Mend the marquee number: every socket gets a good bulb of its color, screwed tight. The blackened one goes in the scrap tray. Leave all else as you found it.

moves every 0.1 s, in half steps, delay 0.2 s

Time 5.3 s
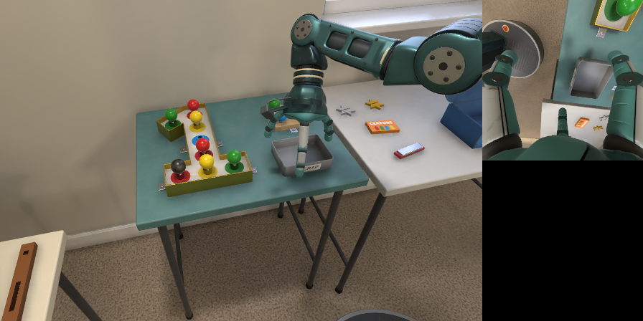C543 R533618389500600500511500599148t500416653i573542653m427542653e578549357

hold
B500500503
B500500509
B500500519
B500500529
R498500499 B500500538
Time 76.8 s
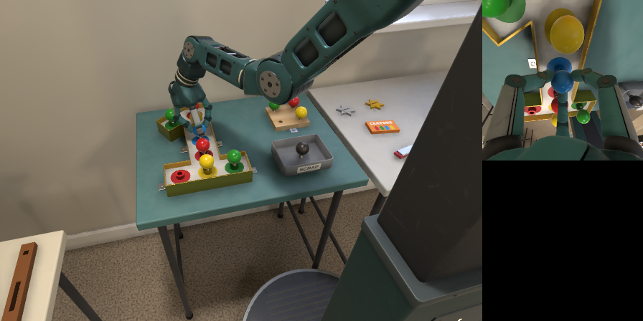C543 R468640435517598493592482465032t500476652i520512652m478513652e521573387

hold
hold
hold
R500498500500500500500t500511496i487492494m514492494
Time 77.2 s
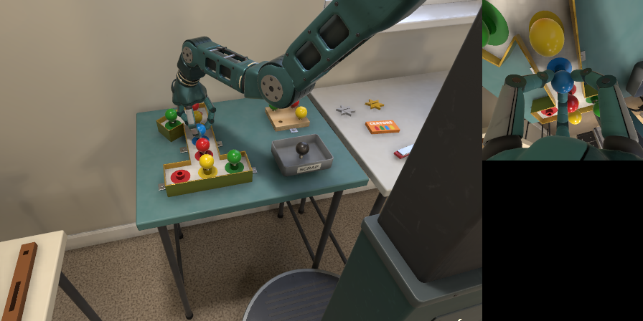C543 R468640435515598491584482449032t500476652i520512652m478513652e522574385

Rt500499500i499500500m501500500
R500498500502498501500i501500500m499500500
R500498500502490501500t500499500i501501500m499501500
R500498500502470501500t500499500i501501500m499501500
R500496500500448500500t500498500i502501500m498501500
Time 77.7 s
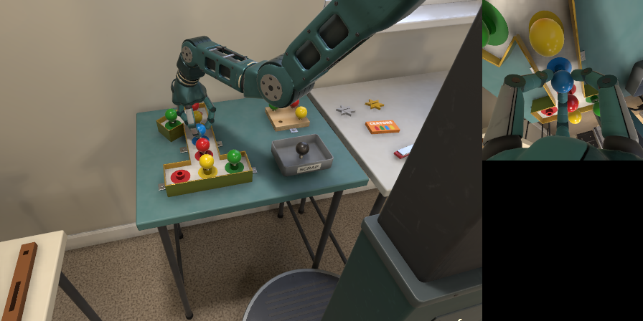C543 R468640435515598491585482450036t500473652i522513652m477513653e522574386

R501496498500424500500t500498499
R500496497499406502500
R500498497499398502500
R501498498500398500500t500501500
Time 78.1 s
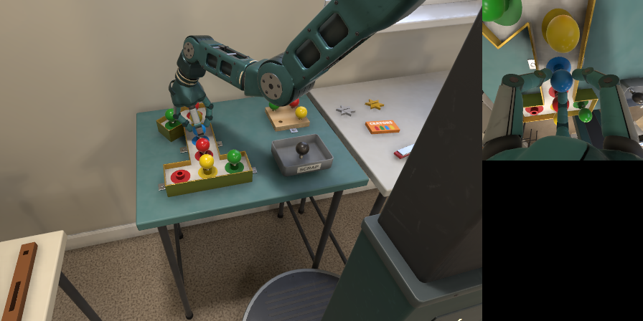C543 R468639434518598499598482492040t500471652i524514652m475514653e522573388

R500498500500398500500
R500500500500398500500i501501500
R502500501500398500500
R503500500500398500500
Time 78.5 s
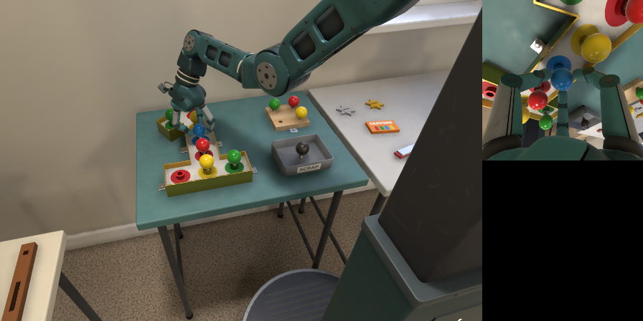C543 R468639434514598511576482563041t500471652i524514652m475515653e518568392

R503500500500398500500
R503500500498398499500t500500501
R502498501498398499500t500500501
R500498500500398500500t500499500
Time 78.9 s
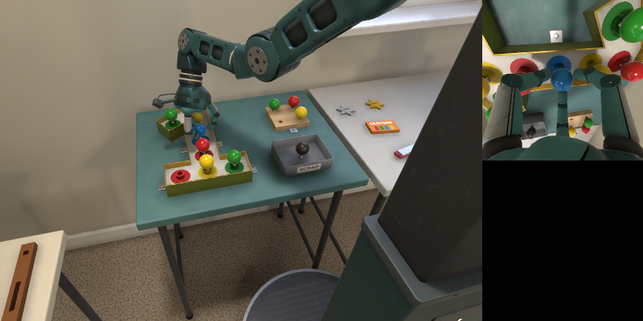C543 R468639434502598518511482598041t500471652i525515652m475515653e513562396

R500500500500398500500t500500499
R502500501500398500500
R500498503500398500500
R500500500500398500500i501500500m499500500
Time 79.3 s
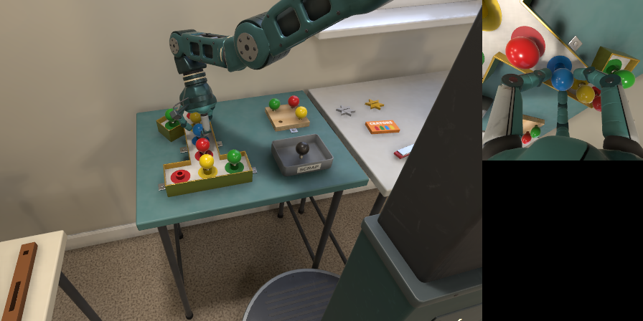C543 R468639435489598514440482578042t500470652i525515652m475515653e509558397

R500500500500398500500t500499501
R502502501500398500500
R499500502500398500500
R499500502501398498500
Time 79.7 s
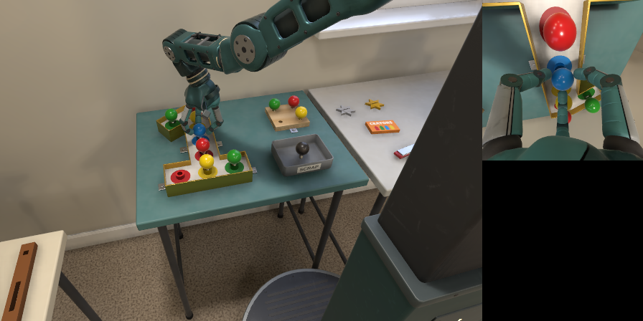C543 R469639435482598504404482523043t500470652i526515652m474515653e509560394

R499500502501398498500
R500500500500398500500
R500500500500398500500
R498502499500398500500
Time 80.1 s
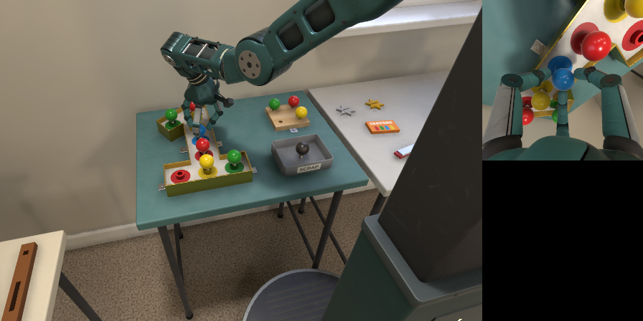C543 R468639435485598491415483450043t500470653i526515652m474515653e511565390

R498502499500398500500
R497502500502398501500
R499502502502398501500
R500504500500402500500
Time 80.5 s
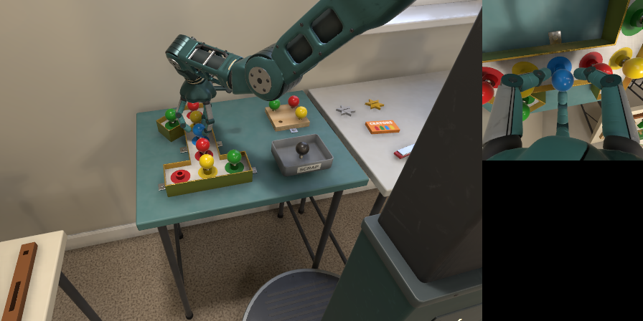C543 R468639435497598482483482403043t500470653i526515652m474515653e517572385

R500504500500416500500
R500502500500434500500
R500502500500462500500
hold
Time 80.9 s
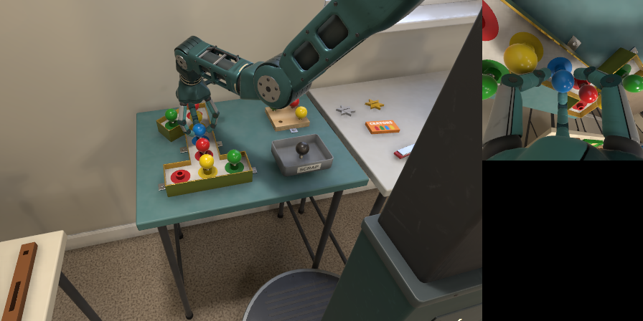C543 R468640435509598485547483414043t500470653i526515652m474515653e521574384

hold
hold
Rt500506500i496498500m505497500
R500498500499502502500
R500498500499504502500t500506500i496498500
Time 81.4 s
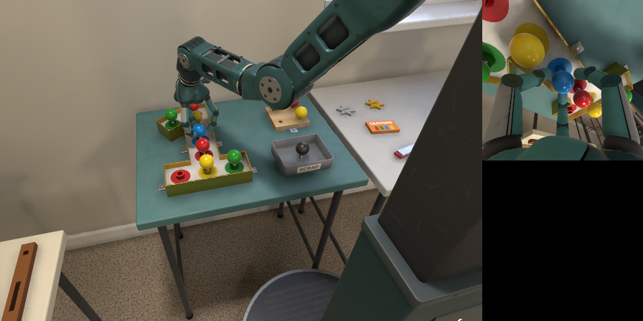C543 R468640435510598486556483419043t500470653i526515652m474515653e521574384

R502500501500506500500t500501499i496498500m500500499
R502500501500508500500t500506498i494497498m507496497
R500500500500514500500t500514494i484491492m518489491
R502500501500534500500t500517493i481489490m522487490
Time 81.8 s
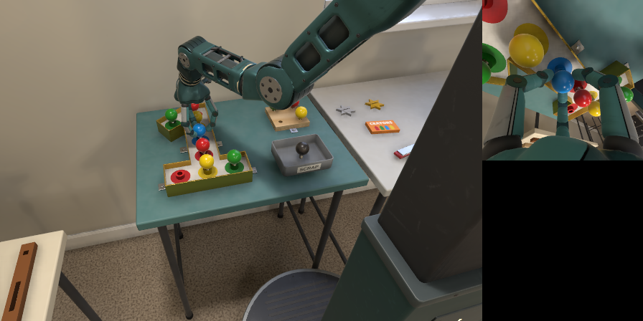C543 R468640435509598485554483418036t500474653i523513653m476514653e521574384

R503498500500554500500m520488490
R503498500501576498500
R503500500500592497500
R503500500500598500500t500517492i481489490m521488489
